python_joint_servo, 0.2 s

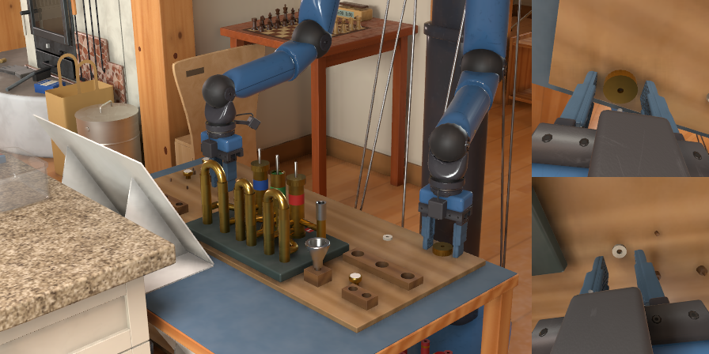R joints -5 13 73 0 -86 3, 508 -181 56, 0 0 -100, 4 -100 0, 35. L joints 25 -7 91 0 -84 -13, 358 343 26, 1 -1 -100, 21 -98 1, 56. Torso joints 750. Base. Camera 1668 1336 829, -60 -71 -37, -75 66 -3
right.servo_j([-0.084, 0.220, 1.281, -0.003, -1.502, 0.044])
right.gripper.move(0.035)
left.servo_j([0.434, -0.120, 1.583, 0.007, -1.461, -0.225])
left.gripper.move(0.056)
torso.move(0.750)
base.move(0.000, 0.000, 0.000)

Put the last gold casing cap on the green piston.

left.gripper.move(0.016)
